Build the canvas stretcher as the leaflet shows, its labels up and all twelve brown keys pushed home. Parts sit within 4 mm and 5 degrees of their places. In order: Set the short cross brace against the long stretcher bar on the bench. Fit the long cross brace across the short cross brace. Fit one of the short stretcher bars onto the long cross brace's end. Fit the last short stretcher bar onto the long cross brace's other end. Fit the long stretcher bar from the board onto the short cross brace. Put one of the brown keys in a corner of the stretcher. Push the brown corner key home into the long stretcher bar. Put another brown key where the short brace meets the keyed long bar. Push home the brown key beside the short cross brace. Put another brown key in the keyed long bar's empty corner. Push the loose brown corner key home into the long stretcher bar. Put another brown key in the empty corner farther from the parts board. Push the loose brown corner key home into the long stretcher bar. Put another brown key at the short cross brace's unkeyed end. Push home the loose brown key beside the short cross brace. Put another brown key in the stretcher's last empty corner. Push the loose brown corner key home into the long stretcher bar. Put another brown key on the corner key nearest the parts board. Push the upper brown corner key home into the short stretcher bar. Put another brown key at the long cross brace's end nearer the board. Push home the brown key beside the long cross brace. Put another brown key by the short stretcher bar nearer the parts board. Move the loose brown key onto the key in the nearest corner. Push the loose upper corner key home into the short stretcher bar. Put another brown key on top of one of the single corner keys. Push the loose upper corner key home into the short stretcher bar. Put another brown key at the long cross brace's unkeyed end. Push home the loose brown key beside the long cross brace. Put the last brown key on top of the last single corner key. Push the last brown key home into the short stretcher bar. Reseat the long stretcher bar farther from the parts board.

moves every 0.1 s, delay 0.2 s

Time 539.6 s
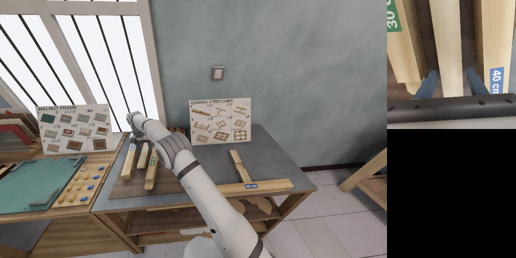C538 R426648392500600500400500491055e487575324

hold
R500499500500500500460
R500499500500500500460
R500500500500500500460
hold
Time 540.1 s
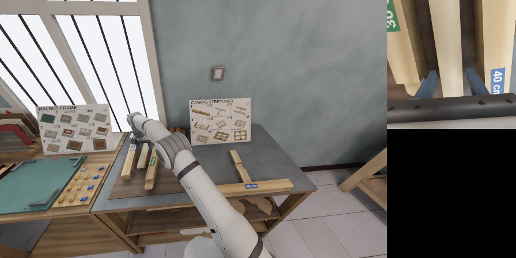C538 R426648392500600500400500491055e487575324

hold
hold
R501499499500500500460
R500499499500500500460
R500499500500500500490
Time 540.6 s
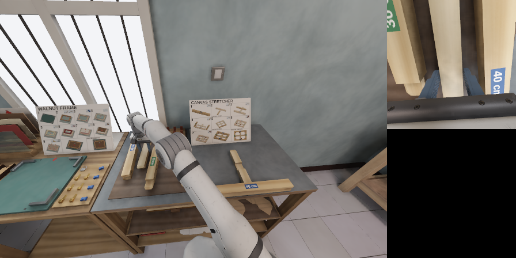C538 R426648392500600500400500491040e487575324

R500499500500500500490
R500497500501500500490
R500487500
R500475500
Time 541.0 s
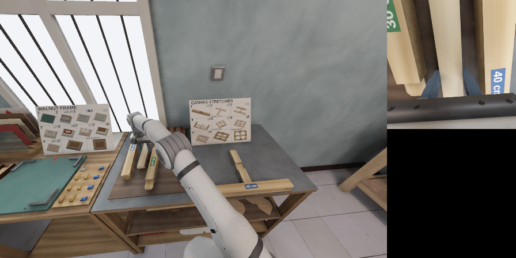C538 R426647392500600500400500491039e487575324

R504468498500501500500
R509469494500503500500
R520477486499507500500
R532488478499511500500
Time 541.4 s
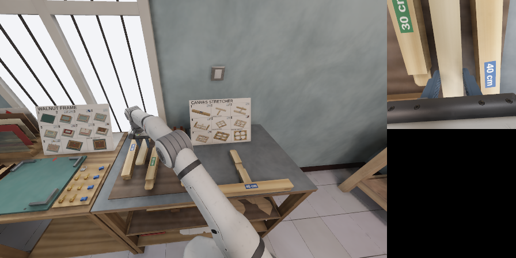C538 R428636391500600501400500493039e489569322

R540495473499514500500
R544498470499516500500
R545499470499516500500
R545499470499516500500
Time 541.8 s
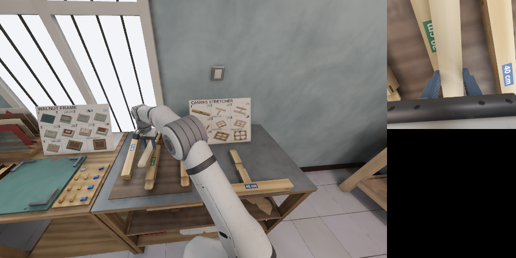C538 R444633380499600499401500513039e501549312

R545499469499516499500
R545499469499516499500
R545499470498516500500
R545499470498516500500
